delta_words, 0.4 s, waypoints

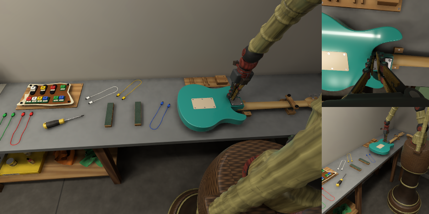R 415 732 670, 0 100 0, 98 1 19, 7. Base. Camera 832, 2 78 62, 100 -3 0

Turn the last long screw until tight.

R left 1 tipaway 0 open 10 B500500500
